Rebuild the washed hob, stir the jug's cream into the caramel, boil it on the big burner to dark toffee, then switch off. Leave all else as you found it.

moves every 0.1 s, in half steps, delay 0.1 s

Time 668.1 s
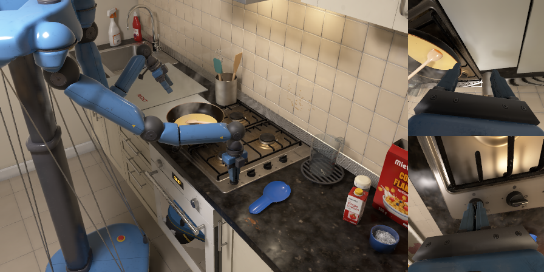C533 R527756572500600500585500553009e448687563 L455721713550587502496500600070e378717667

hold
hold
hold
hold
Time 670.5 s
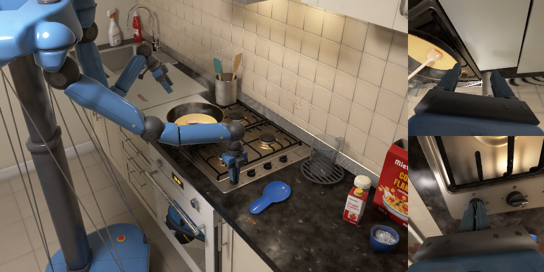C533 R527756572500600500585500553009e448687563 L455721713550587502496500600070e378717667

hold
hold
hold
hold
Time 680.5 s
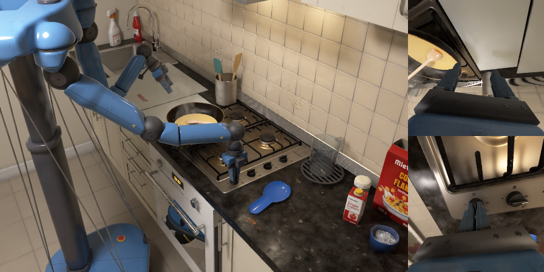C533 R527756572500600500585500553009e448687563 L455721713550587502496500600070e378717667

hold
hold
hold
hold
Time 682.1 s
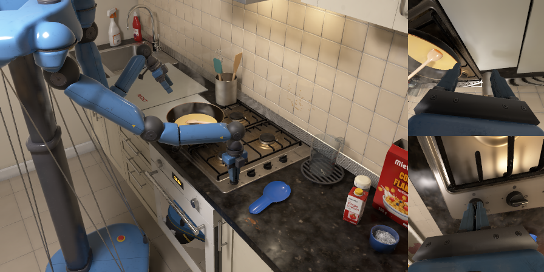C533 R527756572500600500585500553009e448687563 L455721713550587502496500600070e378717667

hold
hold
hold
hold
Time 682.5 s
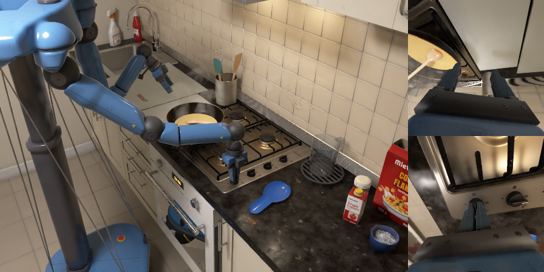C533 R527756572500600500585500553009e448687563 L455721713550587502496500600070e378717667

hold
hold
hold
hold
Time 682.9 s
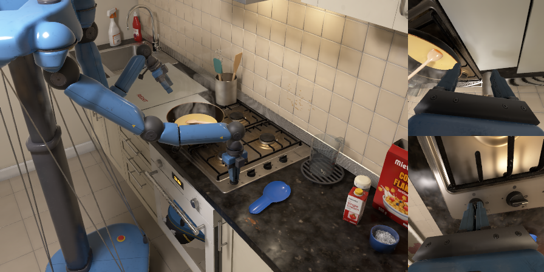C533 R527756572500600500585500553009e448687563 L455721713550587502496500600070e378717667

hold
hold
hold
hold
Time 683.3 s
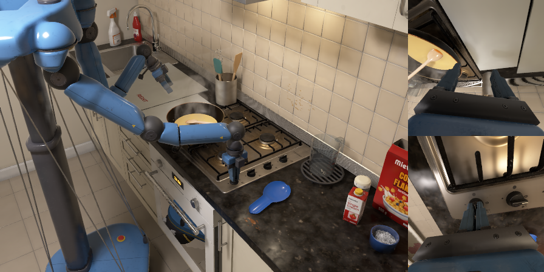C533 R527756572500600500585500553009e448687563 L455721713550587502496500600070e378717667

hold
hold
hold
hold
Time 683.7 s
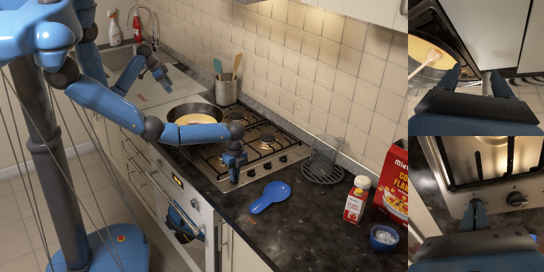C533 R527756572500600500585500553009e448687563 L455721713550587502496500600070e378717667

hold
hold
hold
hold
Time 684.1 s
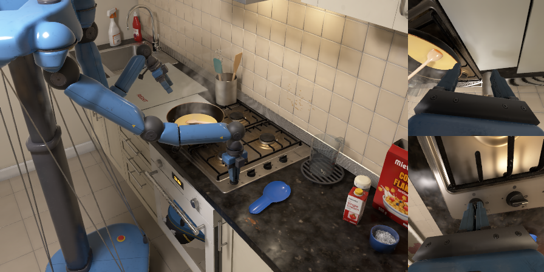C533 R527756572500600500585500553009e448687563 L455721713550587502496500600070e378717667

hold
hold
hold
hold
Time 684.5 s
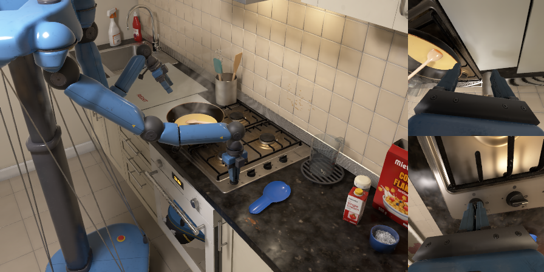C533 R527756572500600500585500553009e448687563 L455721713550587502496500600070e378717667

hold
hold
hold
hold
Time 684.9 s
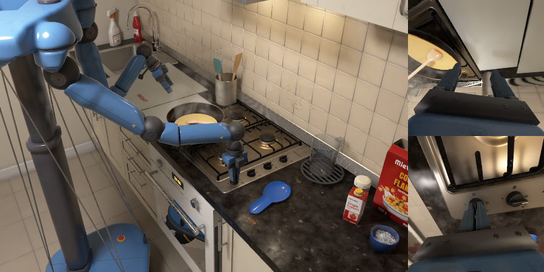C533 R527756572500600500585500553009e448687563 L455721713550587502496500600070e378717667

hold
hold
hold
hold
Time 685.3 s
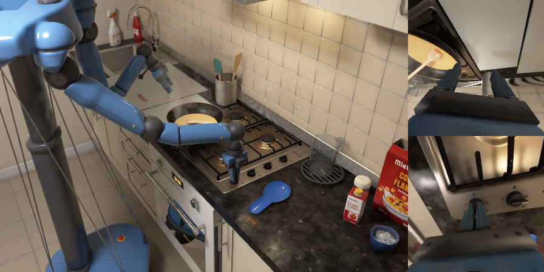C533 R527756572500600500585500553009e448687563 L455721713550587502496500600070e378717667

hold
hold
hold
hold
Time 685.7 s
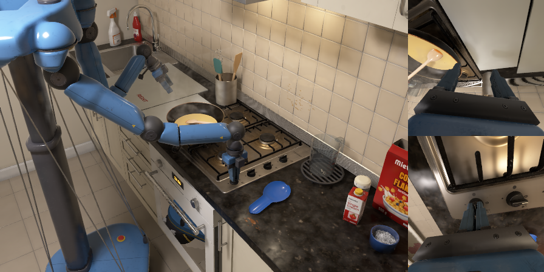C533 R527756572500600500585500553009e448687563 L455721713550587502496500600070e378717667

hold
hold
hold
hold
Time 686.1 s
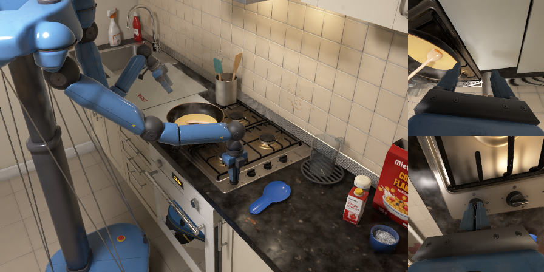C533 R527756572500600500585500553009e448687563 L455721713550587502496500600070e378717667

hold
hold
hold
hold
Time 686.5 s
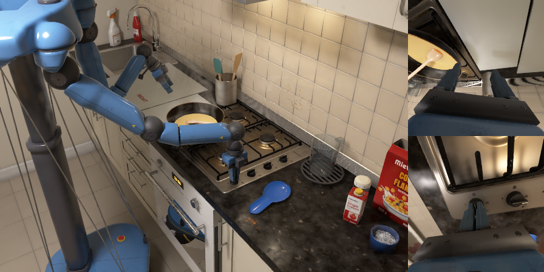C533 R527756572500600500585500553009e448687563 L455721713550587502496500600070e378717667

hold
hold
hold
hold
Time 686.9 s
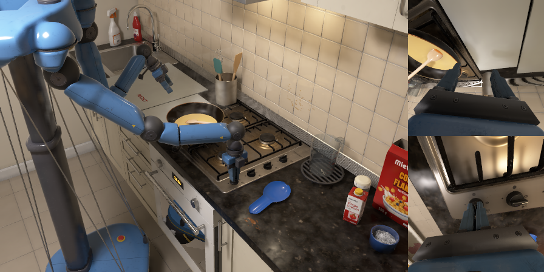C533 R527756572500600500585500553009e448687563 L455721713550587502496500600070e378717667

hold
hold
hold
hold
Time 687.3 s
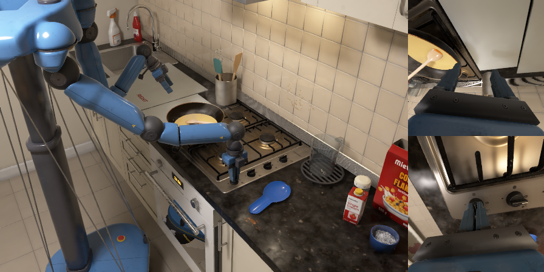C533 R527756572500600500585500553009e448687563 L455721713550587502496500600070e378717667

hold
hold
hold
hold
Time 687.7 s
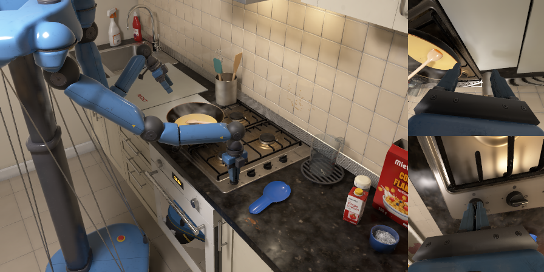C533 R527756572500600500585500553009e448687563 L455721713550587502496500600070e378717667

hold
hold
hold
hold
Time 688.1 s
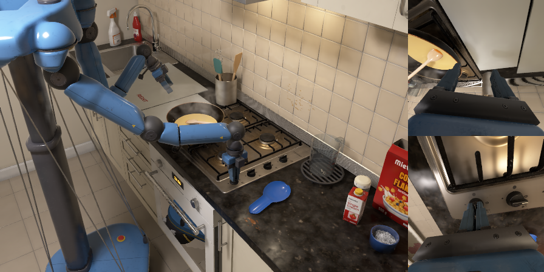C533 R527756572500600500585500553009e448687563 L455721713550587502496500600070e378717667

hold
hold
hold
hold
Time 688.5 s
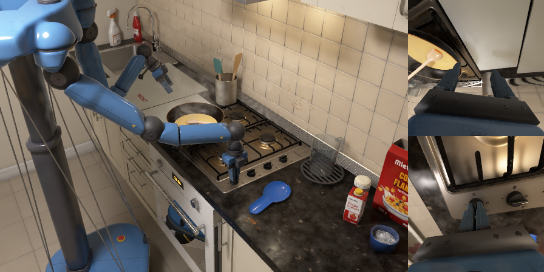C533 R527756572500600500585500553009e448687563 L455721713550587502496500600070e378717667

hold
hold
hold
hold
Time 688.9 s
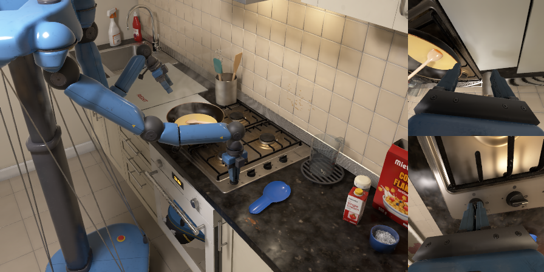C533 R527756572500600500585500553009e448687563 L455721713550587502496500600070e378717667

hold
hold
hold
hold
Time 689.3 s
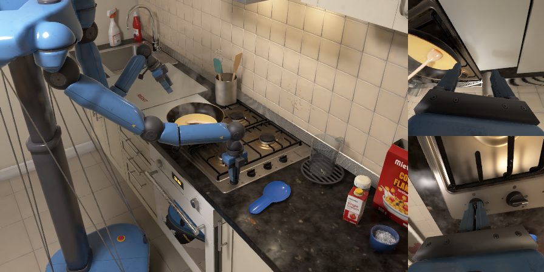C533 R527756572500600500585500553009e448687563 L455721713550587502496500600070e378717667

hold
hold
hold
hold
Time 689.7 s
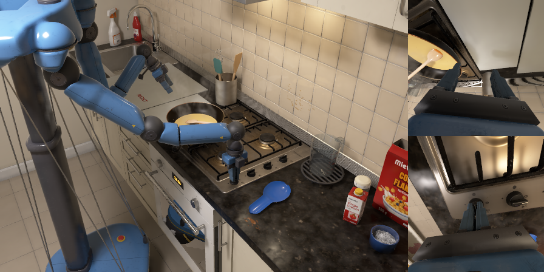C533 R527756572500600500585500553009e448687563 L455721713550587502496500600070e378717667

hold
hold
hold
hold
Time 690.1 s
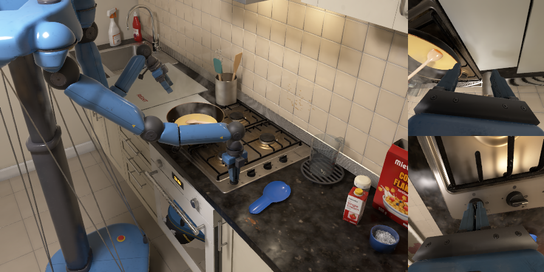C533 R527756572500600500585500553009e448687563 L455721713550587502496500600070e378717667

hold
hold
hold
hold
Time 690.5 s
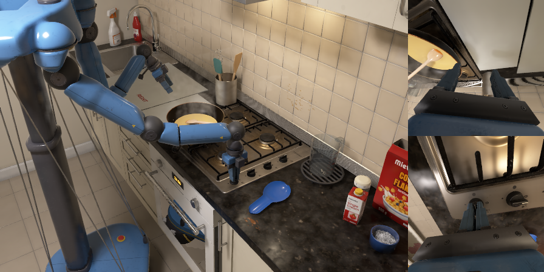C533 R527756572500600500585500553009e448687563 L455721713550587502496500600070e378717667

hold
hold
hold
hold
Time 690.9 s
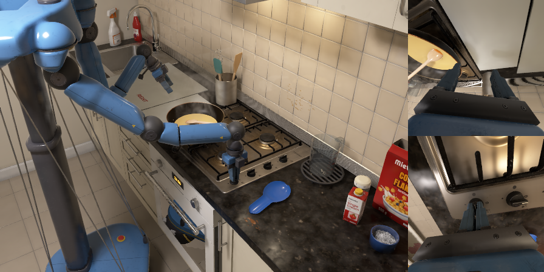C533 R527756572500600500585500553009e448687563 L455721713550587502496500600070e378717667

hold
hold
hold
hold
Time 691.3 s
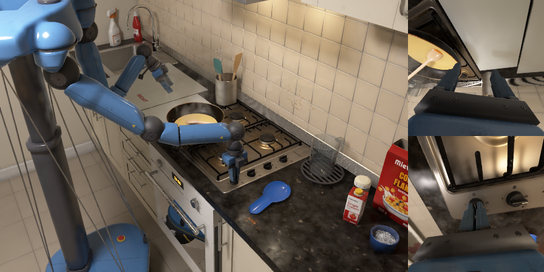C533 R527756572500600500585500553009e448687563 L455721713550587502496500600070e378717667

hold
hold
hold
hold
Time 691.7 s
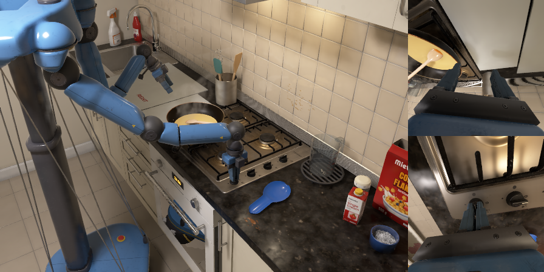C533 R527756572500600500585500553009e448687563 L455721713550587502496500600070e378717667

hold
hold
hold
hold
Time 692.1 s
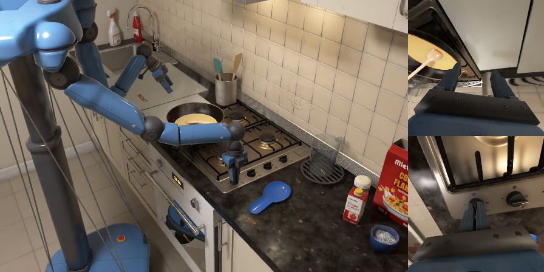C533 R527756572500600500585500553009e448687563 L455721713550587502496500600070e378717667

hold
hold
hold
hold
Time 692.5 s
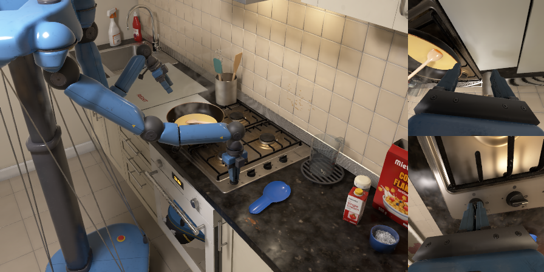C533 R527756572500600500585500553009e448687563 L455721713550587502496500600070e378717667

hold
hold
hold
hold
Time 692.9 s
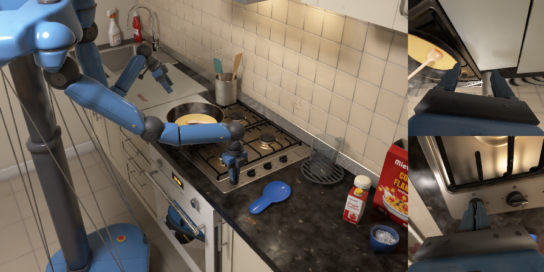C533 R527756572500600500585500553009e448687563 L455721713550587502496500600070e378717667

hold
hold
hold
hold
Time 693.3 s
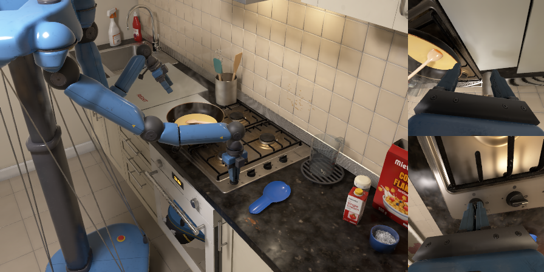C533 R527756572500600500585500553009e448687563 L455721713550587502496500600070e378717667

hold
hold
hold
hold
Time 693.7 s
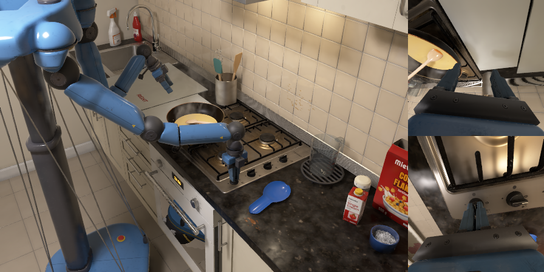C533 R527756572500600500585500553009e448687563 L455721713550587502496500600070e378717667

hold
hold
hold
hold
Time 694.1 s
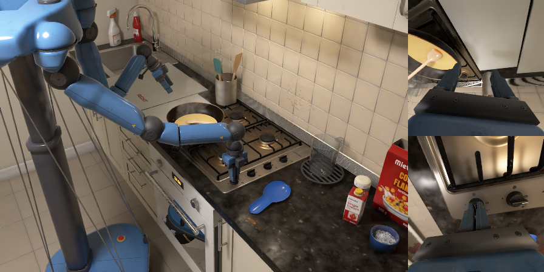C533 R527756572500600500585500553009e448687563 L455721713550587502496500600070e378717667

hold
hold
hold
hold
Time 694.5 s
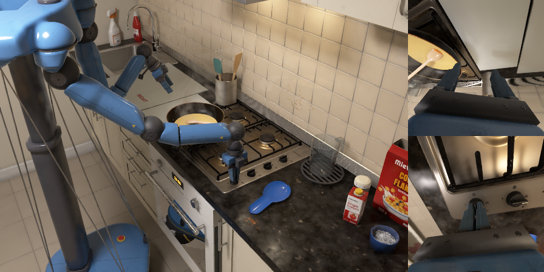C533 R527756572500600500585500553009e448687563 L455721713550587502496500600070e378717667

hold
hold
hold
hold
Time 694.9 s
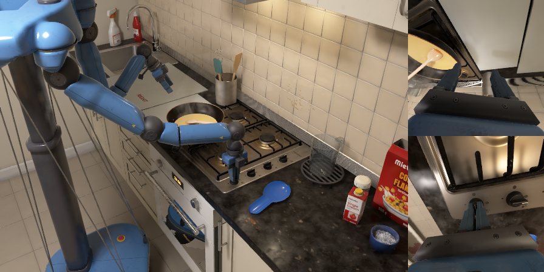C533 R527756572500600500585500553009e448687563 L455721713550587502496500600070e378717667

hold
hold
hold
hold
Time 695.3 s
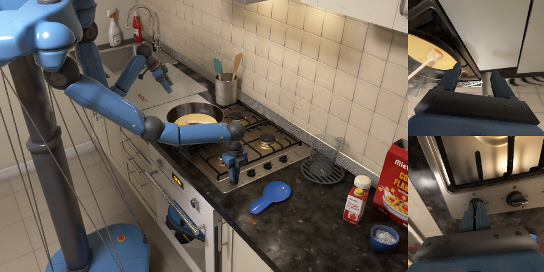C533 R527756572500600500585500553009e448687563 L455721713550587502496500600070e378717667

hold
hold
hold
hold
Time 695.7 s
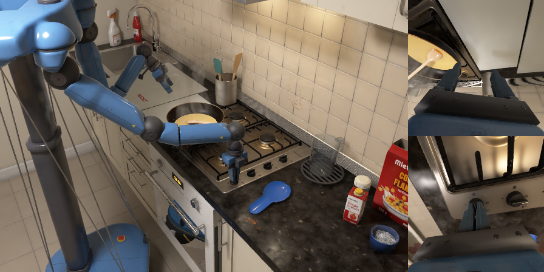C533 R527756572500600500585500553009e448687563 L455721713550587502496500600070e378717667

hold
hold
hold
hold
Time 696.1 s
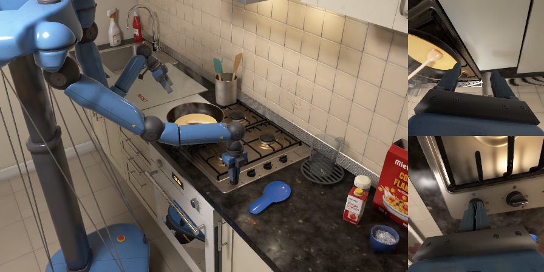C533 R527756572500600500585500553009e448687563 L455721713550587502496500600070e378717667

hold
hold
hold
hold
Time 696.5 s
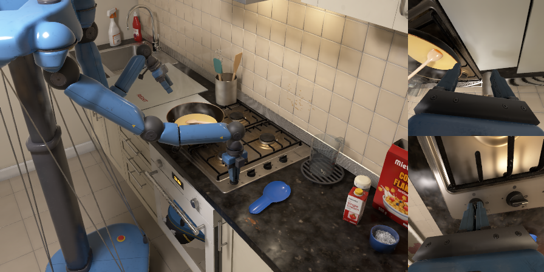C533 R527756572500600500585500553009e448687563 L455721713550587502496500600070e378717667

hold
hold
hold
hold
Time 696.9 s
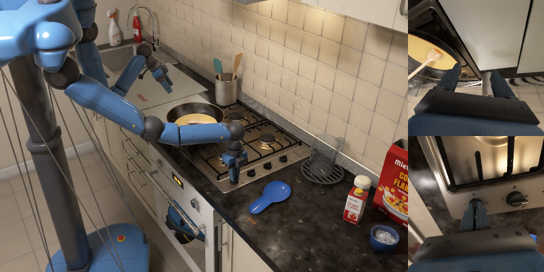C533 R527756572500600500585500553009e448687563 L455721713550587502496500600070e378717667

hold
hold
hold
hold
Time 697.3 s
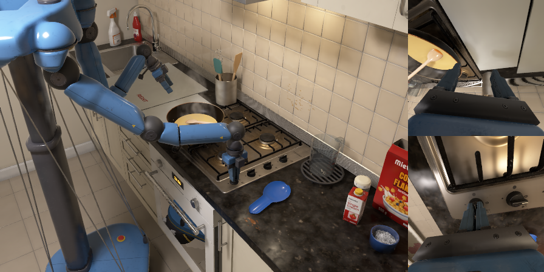C533 R527756572500600500585500553009e448687563 L455721713550587502496500600070e378717667

hold
hold
hold
hold
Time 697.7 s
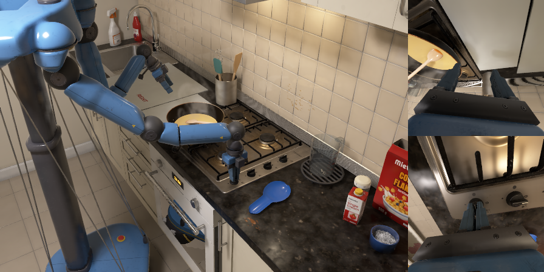C533 R527756572500600500585500553009e448687563 L455721713550587502496500600070e378717667

hold
hold
hold
hold
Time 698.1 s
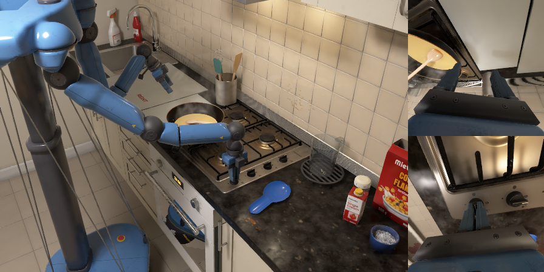C533 R527756572500600500585500553009e448687563 L455721713550587502496500600070e378717667

hold
hold
hold
hold
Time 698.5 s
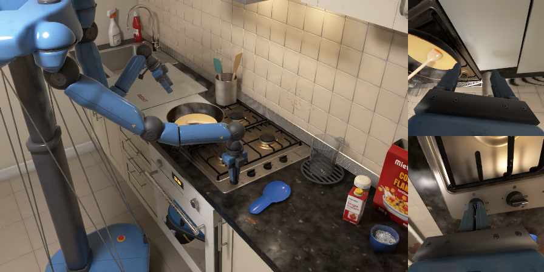C533 R527756572500600500585500553009e448687563 L455721713550587502496500600070e378717667

hold
hold
hold
hold
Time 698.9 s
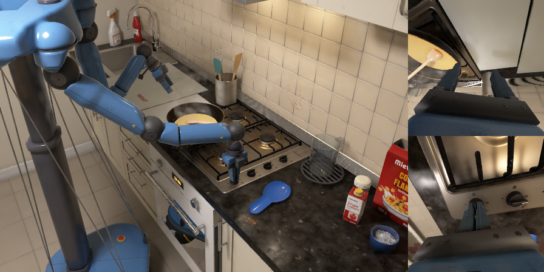C533 R527756572500600500585500553009e448687563 L455721713550587502496500600070e378717667

hold
hold
hold
hold
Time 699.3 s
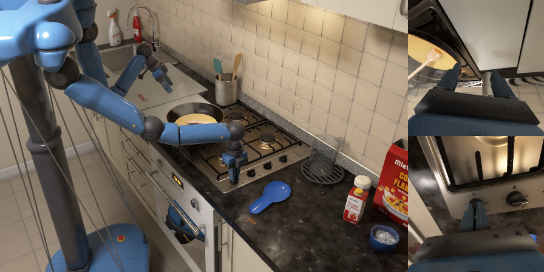C533 R527756572500600500585500553009e448687563 L455721713550587502496500600070e378717667

hold
hold
hold
hold
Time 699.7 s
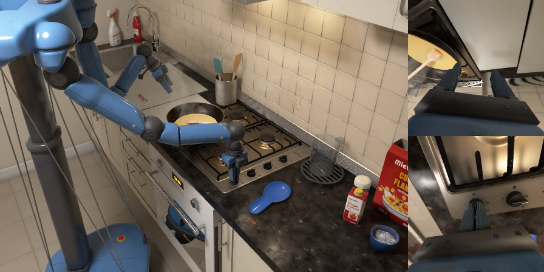C533 R527756572500600500585500553009e448687563 L455721713550587502496500600070e378717667

hold
hold
hold
hold
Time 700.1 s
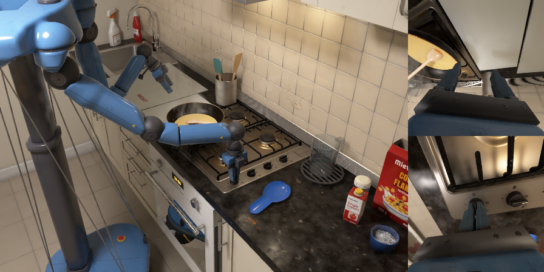C533 R527756572500600500585500553009e448687563 L455721713550587502496500600070e378717667

hold
hold
hold
hold
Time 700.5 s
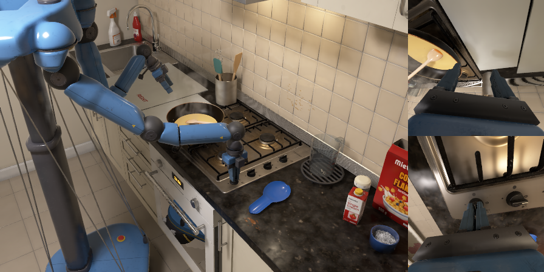C533 R527756572500600500585500553009e448687563 L455721713550587502496500600070e378717667

hold
hold
hold
hold
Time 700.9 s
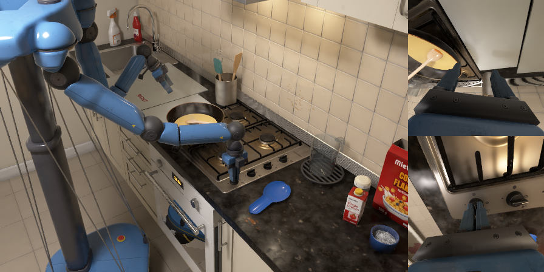C533 R527756572500600500585500553009e448687563 L455721713550587502496500600070e378717667

hold
hold
hold
hold
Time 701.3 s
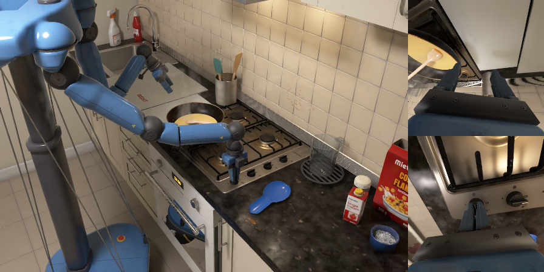C533 R527756572500600500585500553009e448687563 L455721713550587502496500600070e378717667

hold
hold
hold
hold
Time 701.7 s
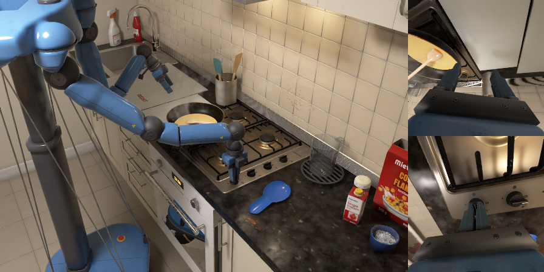C533 R527756572500600500585500553009e448687563 L455721713550587502496500600070e378717667

hold
hold
hold
hold
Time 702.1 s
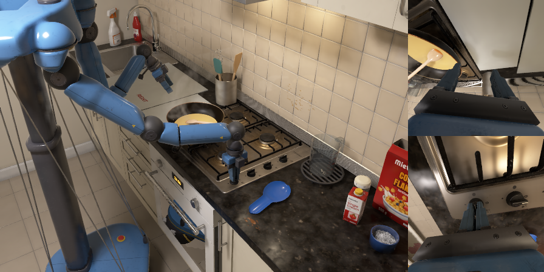C533 R527756572500600500585500553009e448687563 L455721713550587502496500600070e378717667

hold
hold
hold
hold
